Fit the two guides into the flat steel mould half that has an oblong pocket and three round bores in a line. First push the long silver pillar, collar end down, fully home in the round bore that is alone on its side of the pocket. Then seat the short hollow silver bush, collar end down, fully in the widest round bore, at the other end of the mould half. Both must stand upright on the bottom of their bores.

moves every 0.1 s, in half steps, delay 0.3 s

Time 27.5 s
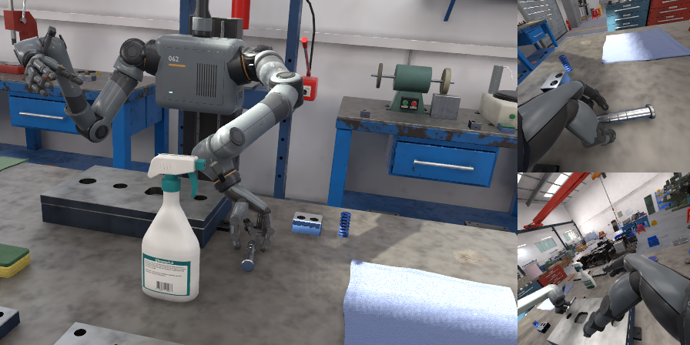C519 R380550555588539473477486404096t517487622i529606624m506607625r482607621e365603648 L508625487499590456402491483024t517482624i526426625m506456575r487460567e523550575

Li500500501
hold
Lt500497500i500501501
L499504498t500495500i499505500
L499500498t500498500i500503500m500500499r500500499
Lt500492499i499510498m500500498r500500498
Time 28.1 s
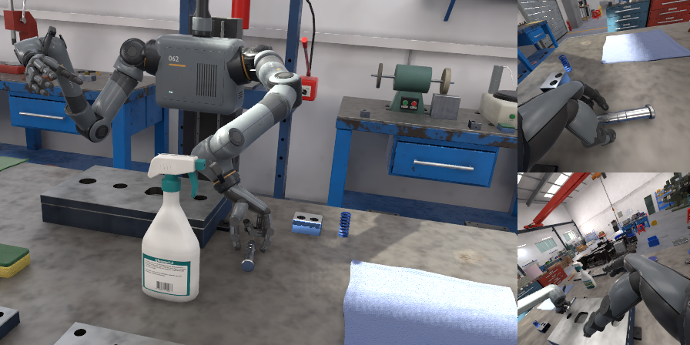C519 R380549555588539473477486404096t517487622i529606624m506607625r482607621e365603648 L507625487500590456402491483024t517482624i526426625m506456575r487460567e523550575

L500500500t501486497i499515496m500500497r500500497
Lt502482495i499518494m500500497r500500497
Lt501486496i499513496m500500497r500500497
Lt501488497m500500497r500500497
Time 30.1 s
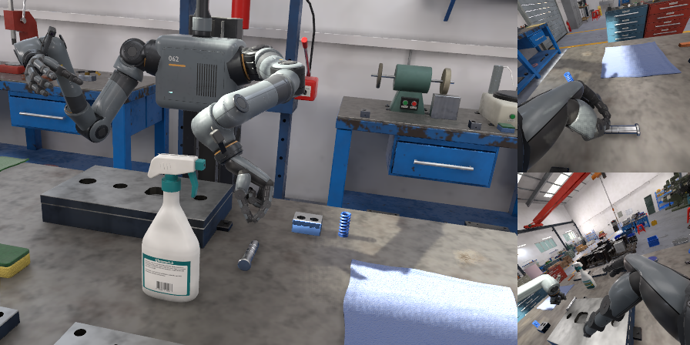C519 R380550555588539473477486404096t517487622i529606624m506607625r482607621e365603648 L507605482499590456402490483000t517461622i524446623m506456570r487460562e524541574

L500500500i500504499
L500500500t501491497i499509496m500500498r500500499
Lt501495498i500502498m500501500
Lt500510502i501489503m500500514r500502506
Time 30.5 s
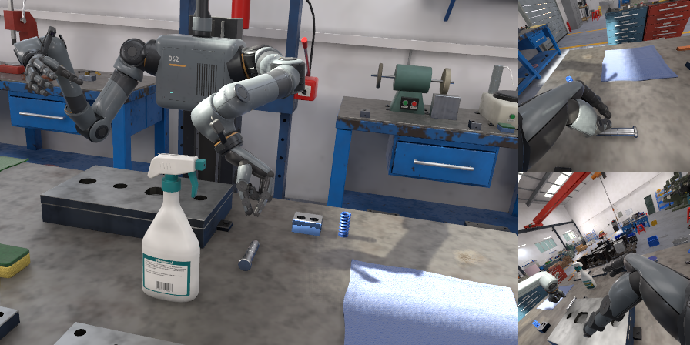C519 R380550555588539473477486404096t517487622i529606624m506607625r482607621e365603648 L507601482499590456402490483000t517460624i524447625m506456575r487460567e524540574

Lt499529504i503465504m500483538r500496531
Lt500545501i504458501m500452546r498466552
Lt501541497i504463496m500441532r495439545
Lt501528495m500455512r495444522
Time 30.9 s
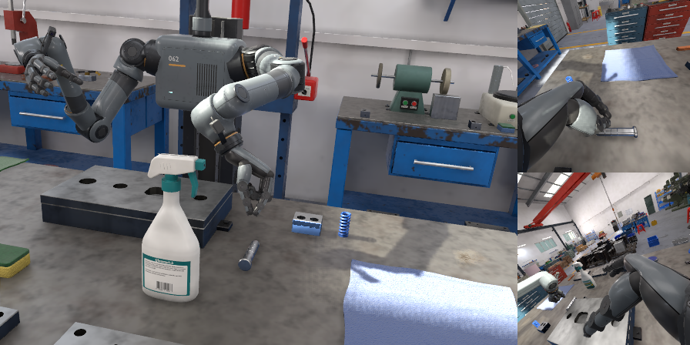C519 R380550555588539473477486404096t517487622i529606624m506607625r482607621e365603648 L507601482499590456402490483000t517464624i525441626m506457584r487462571e524540574

Li501487496m500480501r497467503
Li501491497m500493499r499485498
Lt500499500i500497499m500500499r500496498
L500502500502502499500t500493502i500504500m500507500r500505499
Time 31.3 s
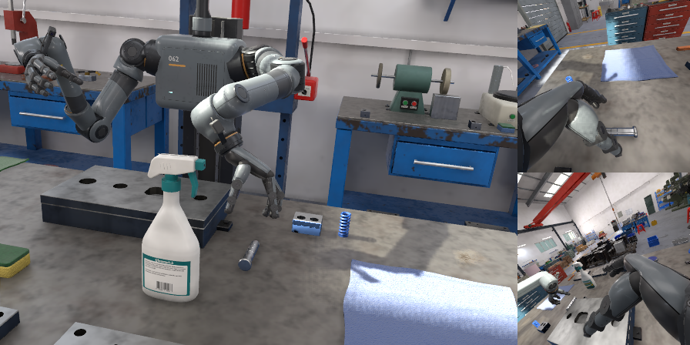C519 R380550555588539473477486404096t517487622i529606624m506607625r482607621e365603648 L507601482499590456402491483094t517510623i528402626m506397625r483403623e524540574

L501506498506508498500t500488501i499510499m500513500r501510499
L502512493510514497500t500485501m500513500r501511500
L502516491513520494500t500488500i500504498m500512500r501512500
L501520489515524494500t500489500i500505499m500512500r501512500
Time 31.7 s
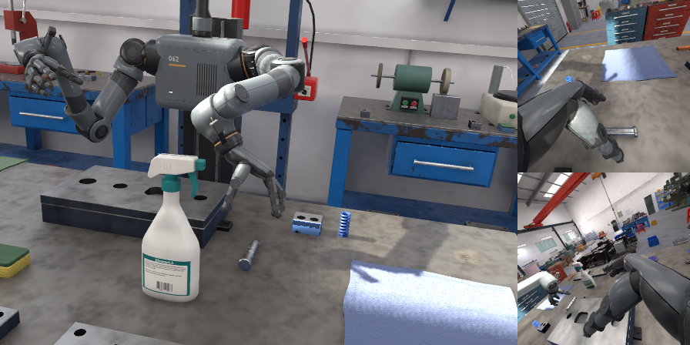C519 R380550555588539473477486404096t517487622i529606624m506607625r482607621e365603648 L507602482499590456402491484094t517510623i528402626m506397624r482398621e523540574

L501522489519526495500t500488500i499510500m500512500r501512500
L501524489519528495500t500499500i500501500m500499500r500505500
L501524487519528493500t500494500i500503500m500501500r500504500
L501524489519528493500t500499500i500504500m500504500r500503500
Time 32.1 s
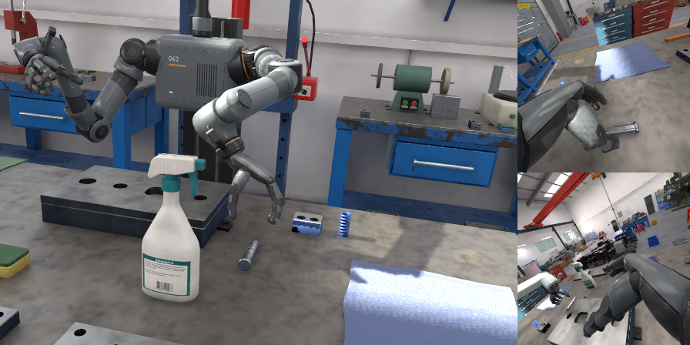C519 R380550555588539473477486404096t517487622i529606624m506607625r482607621e365603648 L508606480496595468400496500061t517492624i527413625m506416624r484415621e520542574

L499520490517526493500t500497500i500505500m500505500
L500516492513520496500t500498500i500505500m500503500
L500512494510514497500t500494499
L501508496506510498500t500501500i500501500
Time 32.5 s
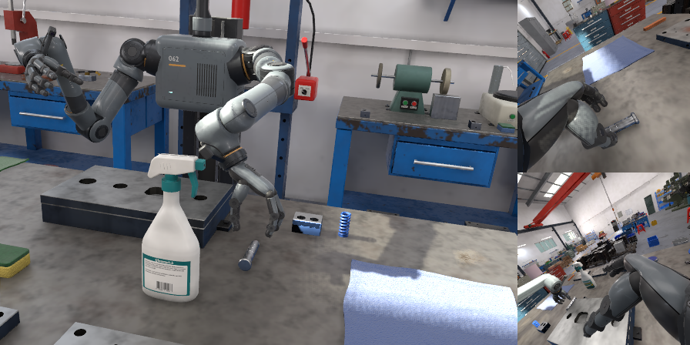C519 R380550555588539473477486404096t517487622i529606624m506607625r482607621e365603648 L508611478496598482402499518052t517487624i527417625m506419625r484420621e516543573

Lt500501500
Lt500501500i500501500
Li500501500
hold
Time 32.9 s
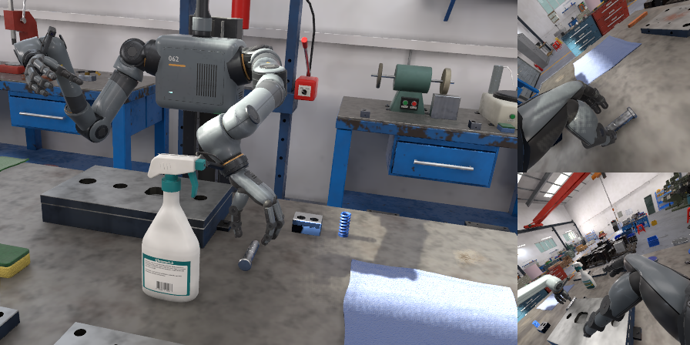C519 R380550555588539473477486404096t517487622i529606624m506607625r482607621e365603648 L508614477497599491405500530046t517484624i526422625m506421625r485421621e511545573

hold
L501514504500498500500t500499500i500501500r500501500
L502526506500496500500t500497500i500503500m500503500r500503500
L501530504i500502500m500501500
L501528502500498500500t500491499i500505499m500503499
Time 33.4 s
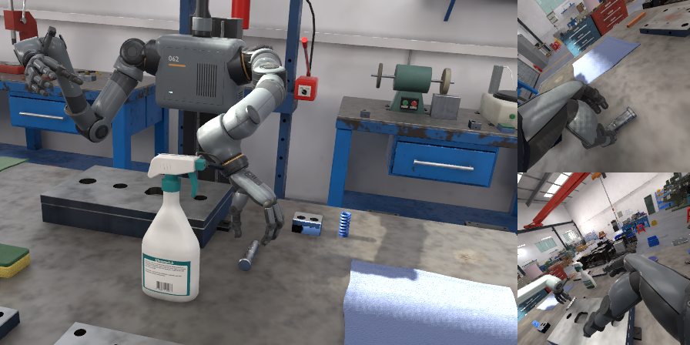C519 R380550555588539473477486404096t517487622i529606624m506607625r482607621e365603648 L508614477497599490405500530046t517484624i526423625m506421625r485421621e512545573

L499526502t500499500i500501500m500501500
L499524502m500502500
L500522500
L500520500i500499500
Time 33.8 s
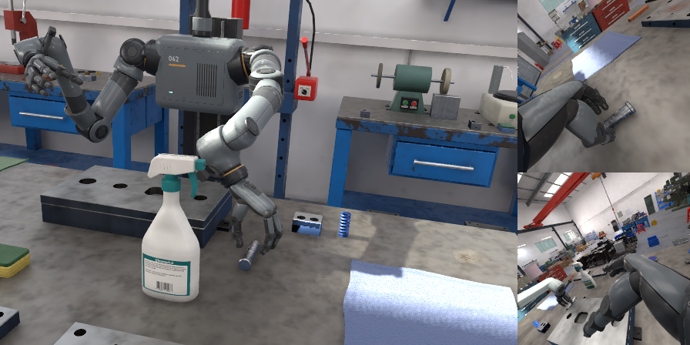C519 R380550555588539473477486404096t517487622i529606624m506607625r482607621e365603648 L508621478497599490404500528036t517478623i526427624m506424624r485424621e509549573

L500512500
L498508501500500500500t500501500m500499501
hold
hold
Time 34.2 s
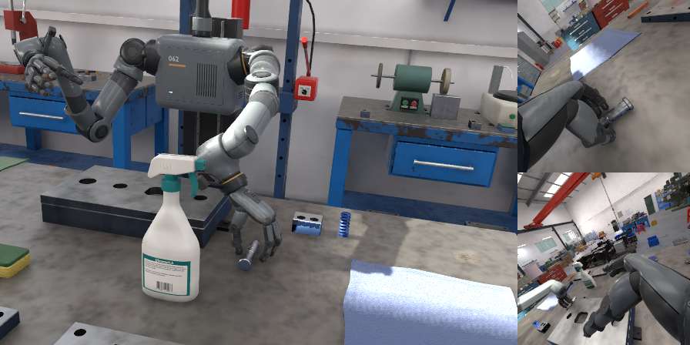C519 R380549555588539473477486404096t517487622i529606624m506607625r482607621e365603648 L508624478497599490404500528039t517481624i526425625m506426624r485424621e506551573

L498504501t500499500m500498501r500504500
L498500501t500492499i500504500m500500501r501506500
L500500500t501483497i499509499m500504500
Lt502473492i499516496m500508498r500503500
Lt503472490i499517495m500510497r500504500
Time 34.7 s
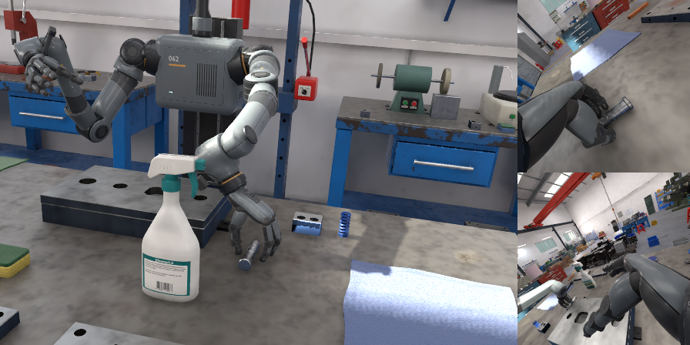C519 R380550555588539473477486404096t517487622i529606624m506607625r482607621e365603648 L508624478498599490404500528037t517479623i526426625m506425624r485428621e507551573

Lt502479492i499514496m500509498r500504500
Li499516495r500504500
L501498502t503481493i499517495m500507499r500505499
L501492502500494500500t504479492i499518495m500508499
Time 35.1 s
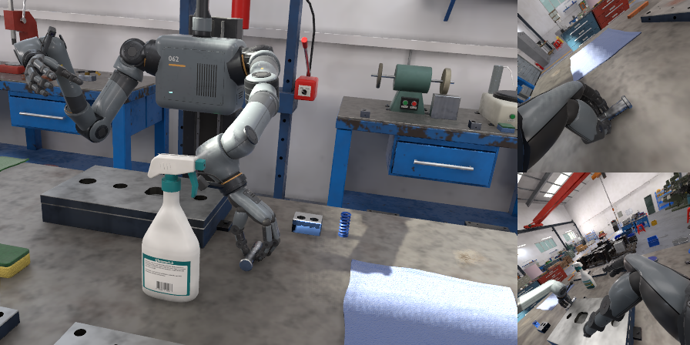C519 R380550555588539473477486404096t517487622i529606624m506607625r482607621e365603648 L508624478497599490404500528014t517463620i525433623m506432622r486432621e507551573

L501486504500488500500t504477491r500505499
L500476508500480500500t505476490i499517495m500508498r500504499
L500468515500472500500t505474489i499518494
L500468523500466500500
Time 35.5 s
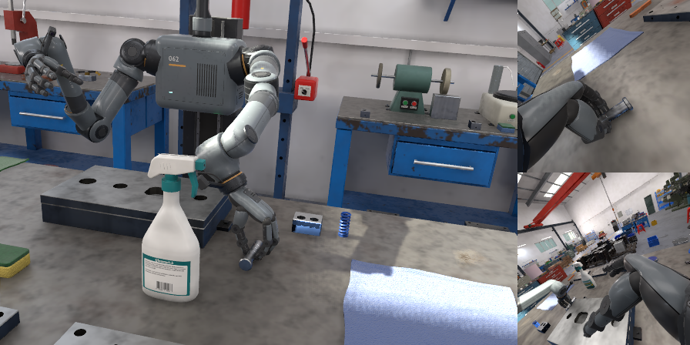C519 R380550555588539473477486404096t517487622i529606624m506607625r482607621e365603648 L508623478498599490403500523014t516465621i525435624m506435624r486435621e506550573

L502476530500466500500
L504484536500464500500
L506492542500464500500
L502496545502464499500
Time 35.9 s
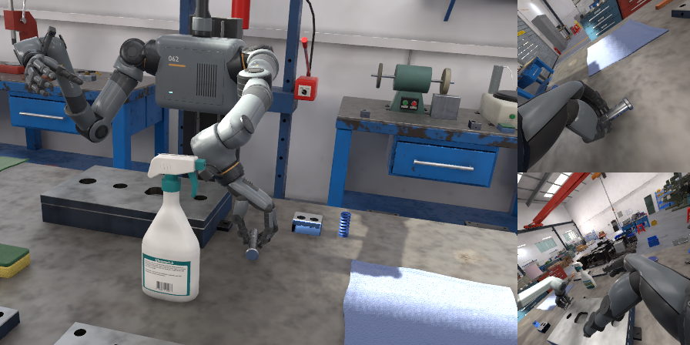C519 R380550555588539473477486404096t517487622i529606624m506607625r482607621e365603648 L508618482499599490400500503013t517465622i525435624m506435624r486435621e502548573

L502496545502464499500
L502498545502464499500
L505498546502464499500
L505498546500464500500
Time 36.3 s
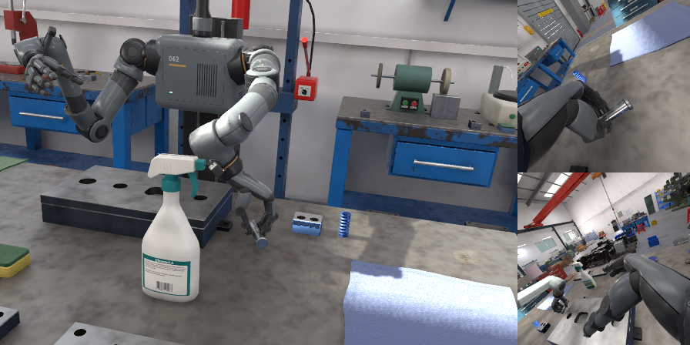C519 R380550555588539473477486404096t517487622i529606624m506607625r482607621e365603648 L509617492503599490404500472013t517465622i525435624m506435624r486435621e508547573

L504498545500462500500
L502498545502462499500
L502498545502464499500
L504498545500464500500
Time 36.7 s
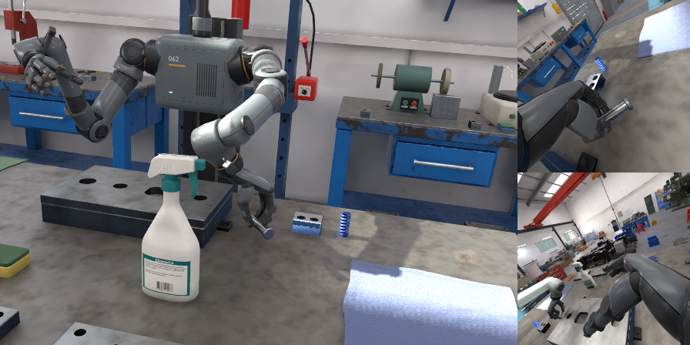C519 R380550555588539473477486404096t517487622i529606624m506607625r482607621e365603648 L510617502506599491416500446013t517465622i525435624m506435624r486435621e514548573

L502498545501464502500
L505500546502464501500
L504498545502464499500
L504504543500464500500
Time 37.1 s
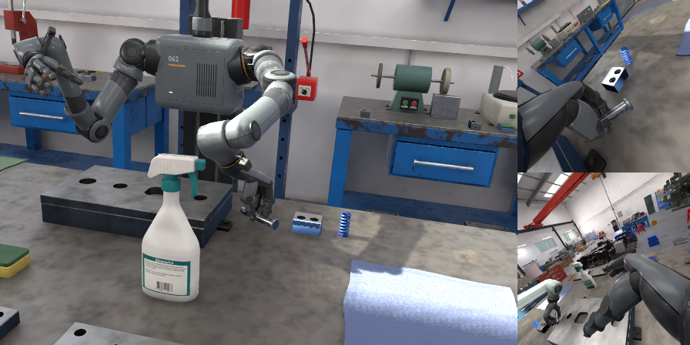C519 R380550555588539473477486404096t517487622i529606624m506607625r482607621e365603648 L510617511508599492431500427013t517465622i525435624m506435624r486435621e519549574

L502510537500464500500
L504518528502466501500e514506506
L504522520501470502500e509504502
L503520512500478500500e505506503
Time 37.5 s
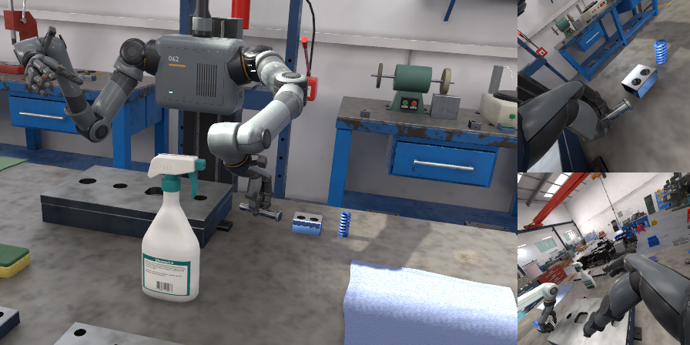C519 R380550555588539473477486404096t517487622i529606624m506607625r482607621e365603648 L511618522510599495458500409013t517465622i525435624m506435624r486435621e528551576

L502516508500484500500e500506500
L499512504
L499510502
L501506502t505474489m500508497r500502500
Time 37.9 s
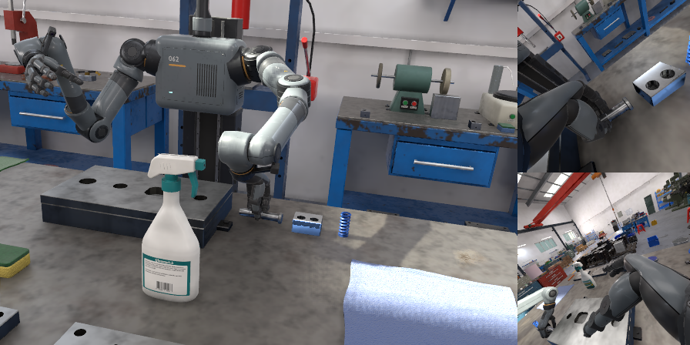C519 R380550555588539473477486404096t517487622i529606624m506607625r482607621e365603648 L512623525510599497475500403013t517465622i525435624m506435624r486435621e529552577

L500504500
hold
hold
hold
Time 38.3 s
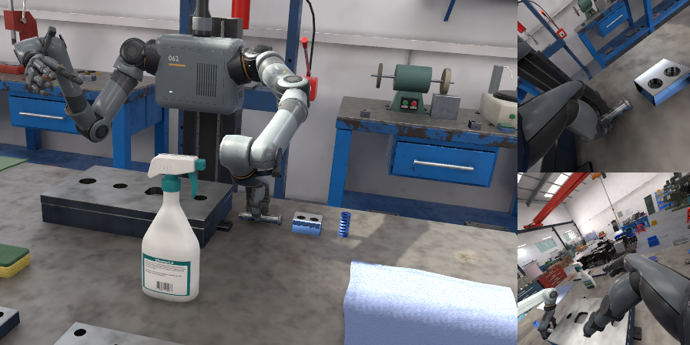C519 R380550555588539473477486404096t517487622i529606624m506607625r482607621e365603649 L512624525510599497476500403013t517465622i525435624m506435624r486435621e529552577

L500502500
Lt504480492i499514495m500506497
Lt501493498i500505499m500502499r500501500
L502502501t500501500i500499500m500499500r500499500
Lt500501500i500499500m500498500r500498500
Lt500501500i500498500m500498500r500497500
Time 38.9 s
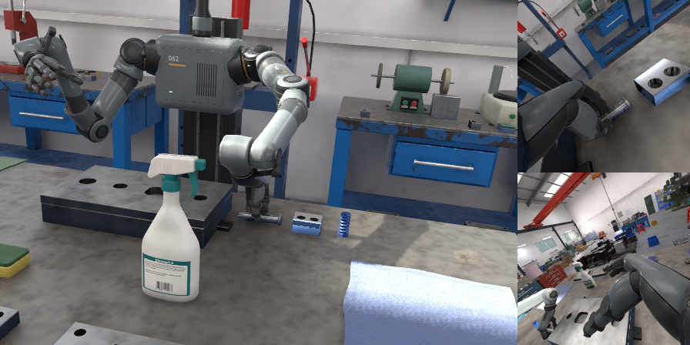C519 R380550555588539473477486404096t517487622i529606624m506607625r482607621e365603649 L512624525510599497475500403014t518466622i525435624m506435623r486436621e528552577

Lt500501500i500498500m500497500r500497500
Lt500507500i501494500m500494500r499493500
Lt500512501i501492500m500493501r499492500
Li500495500m500496501r499495500
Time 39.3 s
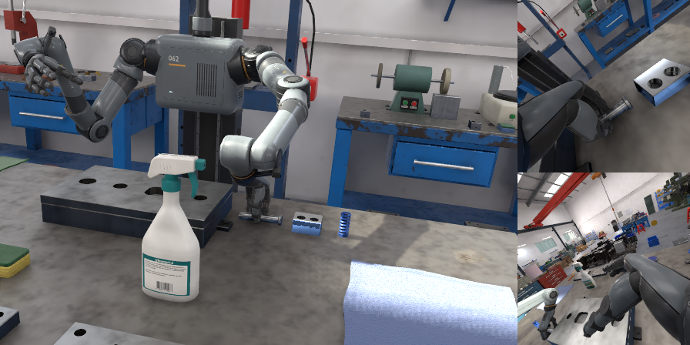C519 R380550555588539473477486404096t517487622i529606624m506607625r482607621e365603648 L512624525510599497475500403019t517468622i525432625m506433624r486433621e529553577

Lm500498501
L500496500m500498500
L500484500m500498500
L500468500t500503500i500498500m500497500r500498499
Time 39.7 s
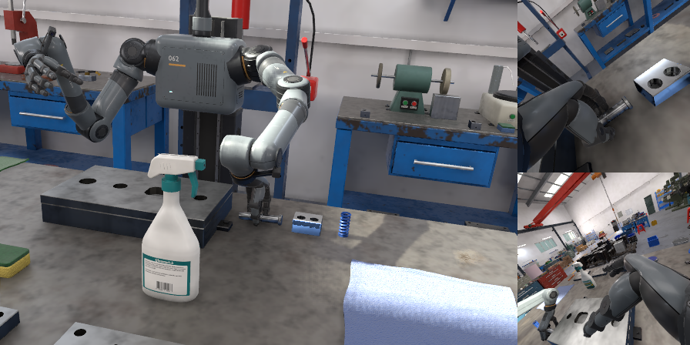C519 R380550555588539473477486404096t517487622i529606624m506607625r482607621e365603648 L512624525510599497475500403036t517479623i526426625m506428624r485426622e529553577

L496464501501506502500t500505500i500496500m500496500r500496499e508470498
L492468502503514503500e504464499
L487472504504524505500r500498500e501464498
L485474504505530509500e504466501
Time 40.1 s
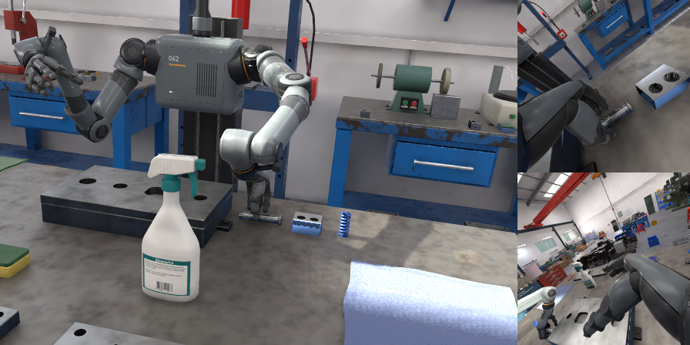C519 R380550555588539473477486404096t517487622i529606624m506607625r482607621e365603648 L512619525510600497474500404042t517482623i526424625m506424624r485424621e530549577

L485476504505532509500e502468499
L485480504504530507500e500472500
L488484503502522506500e502476501
Re501500502 L492490502501516504500e500480500
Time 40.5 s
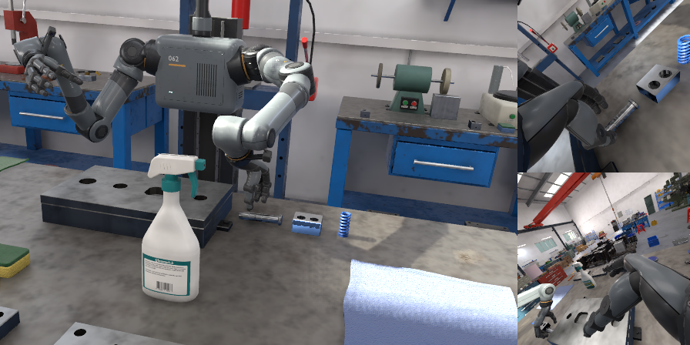C519 R380550555588539473477486404096t517487622i529606624m506607625r482607621e365603648 L508613526503600499454501411046t517484623i526422625m506422624r485422621e531541577

L496496501501522502500e498476501
L500498500500536500500
L500498500500552500500
L500500500499566498500
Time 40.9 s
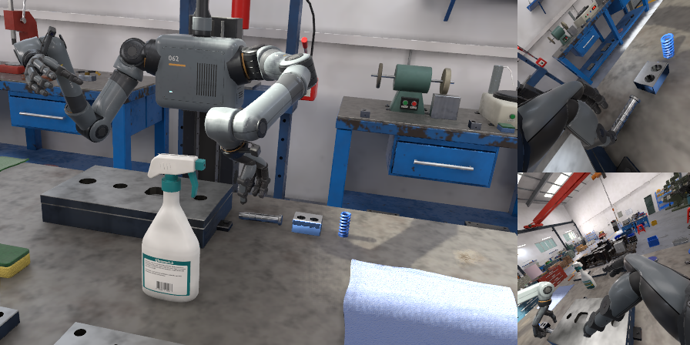C519 R380550555588539473477486404096t517487622i529606624m506607625r482607621e365603649 L506611527500600500442500419046t517484623i526422625m506422624r485422621e531537577

L500500500499578498500
L502500499499584498500
L502498499499586498500
L500498500500588500500
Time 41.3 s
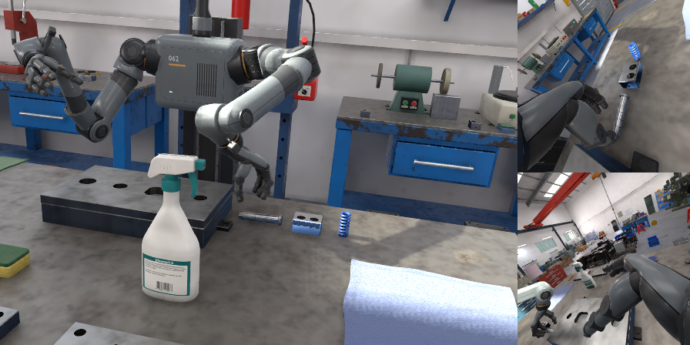C519 R380550555588539473477486404096t517487622i529606624m506607625r482607621e365603649 L506611526500600500409500459046t517484623i526422625m506422624r485422621e533531578

L501500502500588500500
L502500501499588498500
L502498499499588498500
L502500499500588500500
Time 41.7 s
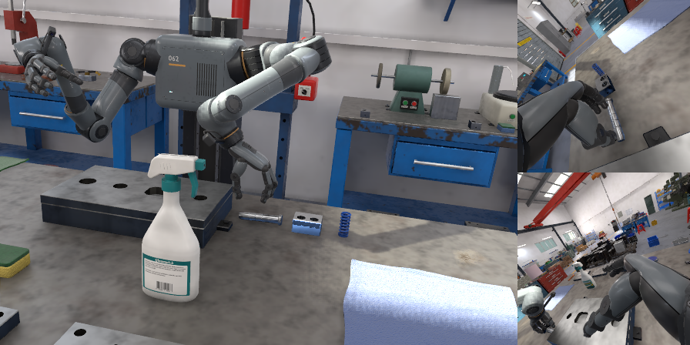C519 R380550555588539473477486404096t517487622i529606624m506607625r482607621e365603649 L506611526500600500401500517046t517484623i526422625m506422624r485422621e539526582

L502500499500588500500
L502500499500586500500
L502500499500582500500
L502500499500576500500
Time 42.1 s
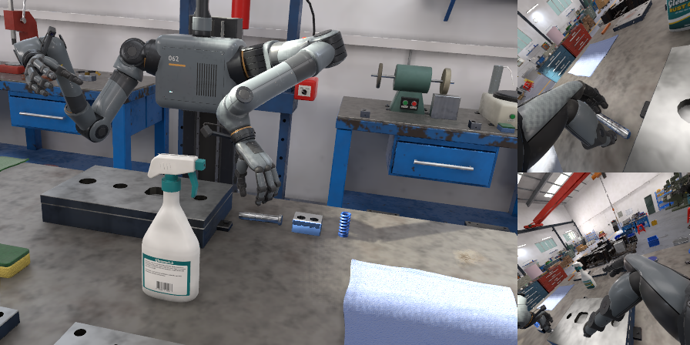C519 R380550555588539473477486404096t517487622i529606624m506607625r482607621e365603649 L506611526500600500441500581046t517485623i526422625m506422624r485422621e554521594

L501500498500564500500
L501502498501550502500
L502502499501536502500
L502500499500524500500
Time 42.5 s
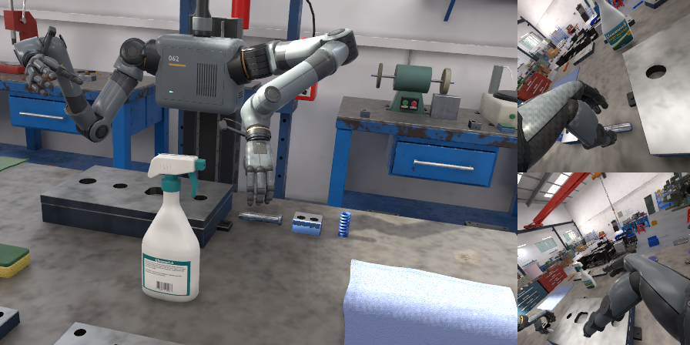C519 R380550555588539473477486404096t517487622i529606624m506607625r482607621e365603649 L506611527501600500490500599046t517485623i526422625m506422624r485422621e561520602

L501500498500514500500
hold
L500500500
hold
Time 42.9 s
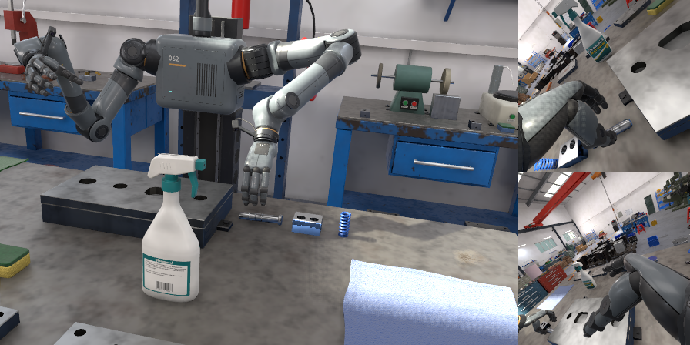C519 R380550555588539473477486404096t517487622i529606624m506607625r482607621e365603649 L506611526500600499516501599046t517485623i526422625m506422624r485422621e565521606

hold
L499510504501504498500
L496522507500506494500t500497500i500503500m500502500r500502500
L495528505498506492500t500495500i500502500m500501500r500503500
L497528503498504494500t501485498i499507499m500504499
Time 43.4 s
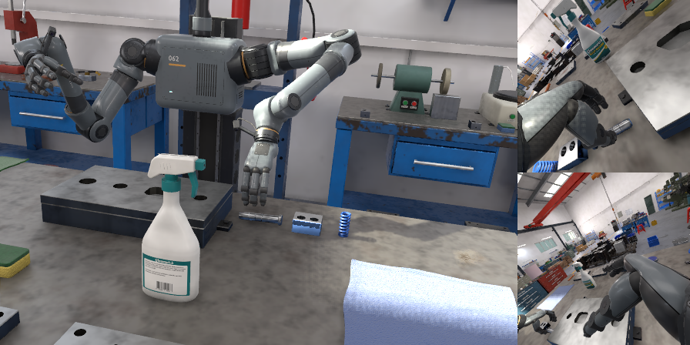C519 R380550555588539473477486404096t517487622i529606624m506607625r482607621e365603649 L506611526500600499517501599046t517485623i526422625m506422624r485422621e564521606

L499526502t500497500i500502500m500501500
L501524502t499503500m500501500
L501522502t499507501i500498501m500500501
L500522500i500499500
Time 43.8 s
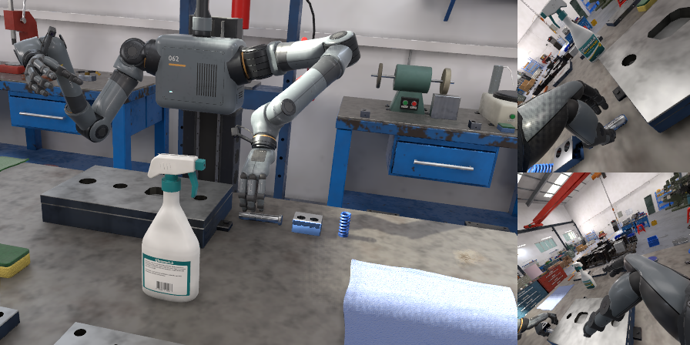C519 R380550555588539473477486404096t517487622i529606624m506607625r482607621e365603649 L506617528505600499521500598033t518475623i526427624m506425624r485425621e563523604

L501522498
L502520499
L500514500
hold
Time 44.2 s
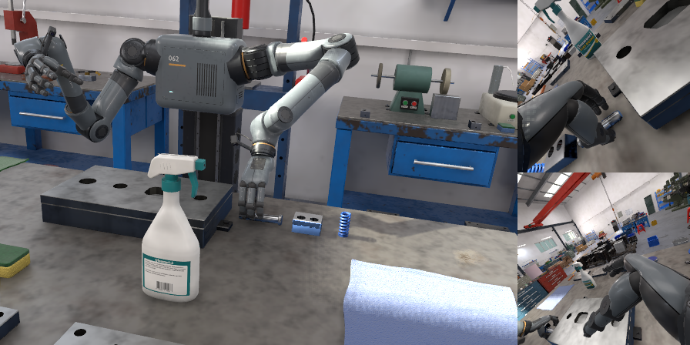C519 R380550555588539473477486404096t517487622i529606624m506607625r482607621e365603649 L506622528505600499521500598040t517481623i526425625m506425625r485425621e562524602

hold
hold
Lt501497500i500502500m500503500r500502500
L502500501t501493499i500503499m500502499r501506500
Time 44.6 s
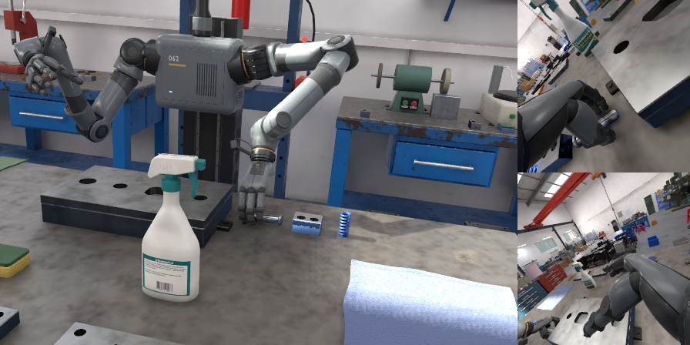C519 R380550555588539473477486404096t517487622i529606624m506607625r482607621e365603649 L506624528505600499521500598040t516482623i526425624m506425625r485425621e562525601

Lt502480496i499510498m500505498e498492501
L500498500t503470492i499515497m500508498r500504500
L498498499t503473491i499515497m500509498r500503500
Lt502480492i499514496m500509498r500505500
Lt502482493i499517495m500508498
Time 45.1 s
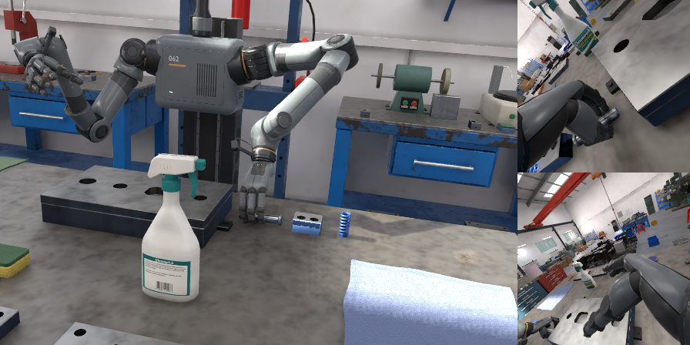C519 R380550555588539473477486404096t517487622i529606624m506607625r482607621e365603648 L506624528505600499521500598022t517469621i525432623m506429623r485430621e562524601

L500498500t502481492i499517495m500509498r500504499
L502496499499498504500t503479491i499518495m500509498r500504499
L503490497497496511500t503477491
L505484495495492520500t503477490
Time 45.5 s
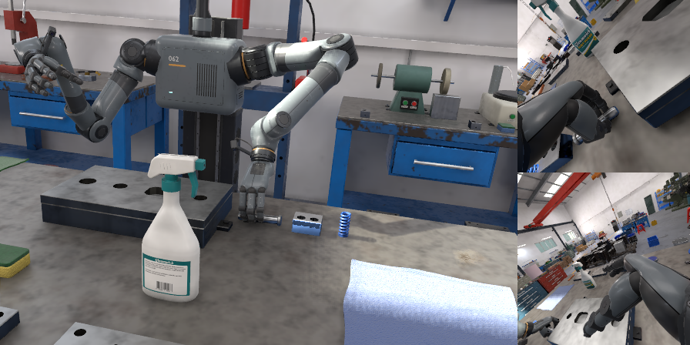C519 R380550555588539473477486404096t517487622i529606624m506607625r482607621e365603648 L506624528505600499521500598014t517464621i525434624m506433623r486433621e561524601

L505482495493490527500
L507480494492488531500
L507480496493486533500
L509478495493486533500
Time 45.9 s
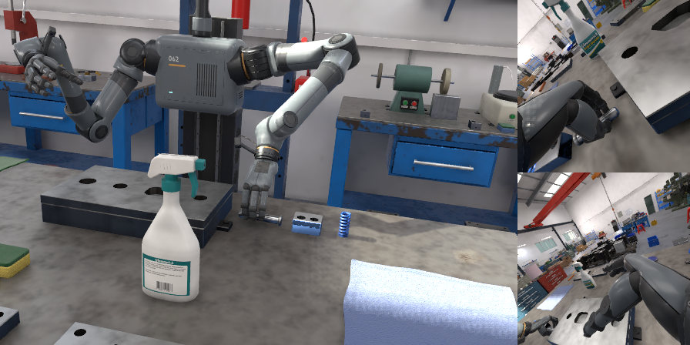C519 R380550555588539473477486404096t517487622i529606624m506607625r482607621e365603648 L506621527491599495515506599014t517465622i525435624m506435624r486435621e564524605

L513480494491486534500
L515482494491486534500
L513482496491486534500
L515484496491484536500
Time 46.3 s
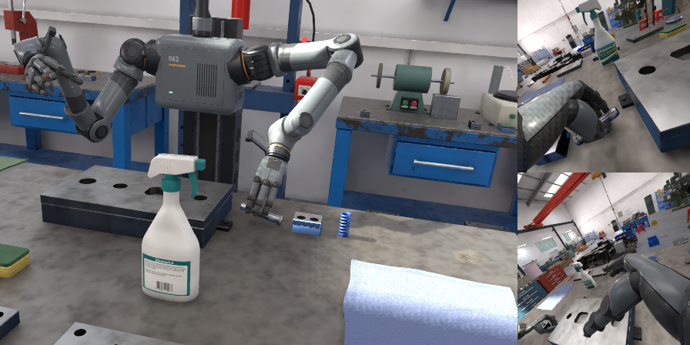C519 R380550555588539473477486404096t517487622i529606624m506607625r482607621e365603648 L507617525470595489503513599014t517465622i525435624m506435624r486435621e567524609

L517484495493484533500
L513488496495488526500
L510490497495492518500
L506494498496494514500
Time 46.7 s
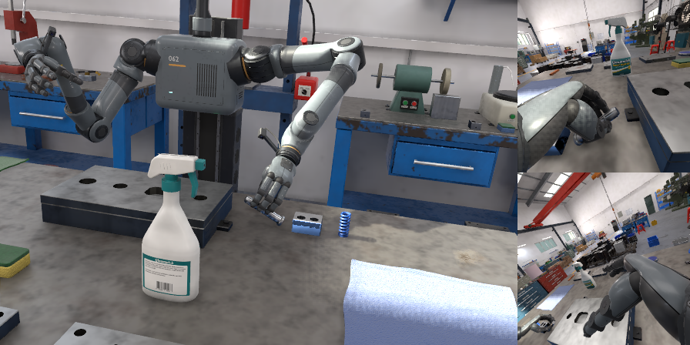C519 R380550555588539473477486404096t517487622i529606624m506607625r482607621e365603648 L510613524447582477486518597014t517465622i525435624m506435624r486435621e572527617

L506494498496494514500
L508494500498494513500
L513492501496492516500
L514492498495492520500
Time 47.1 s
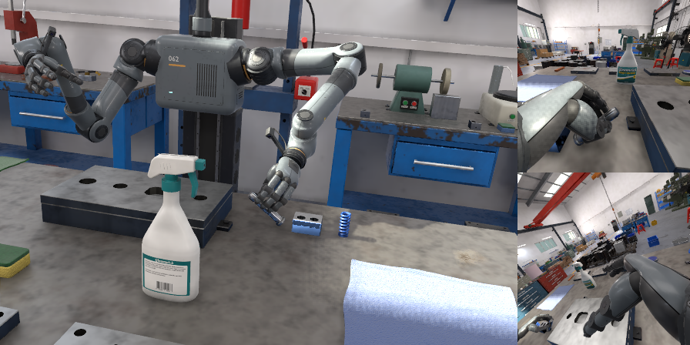C519 R380550555588539473477486404096t517487622i529606624m506607625r482607621e365603648 L511612524439574473480519596014t517465622i525435624m506435624r486435621e574532621

L518492499494490523500
L519486501493488525500t504476490i499517494m500508497r500501500
L525478501492486531500
L526468503491486534500
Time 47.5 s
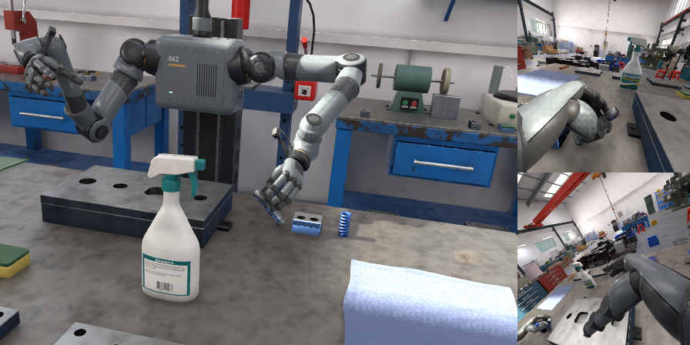C519 R380550555588539473477486404096t517487622i529606624m506607625r482607621e365603648 L513610523431564467472518594014t517465622i525435624m506434624r486435621e577542628

L524464504491486534500
L522458504493486533500
L524456504493486533500
L523454506491486534500
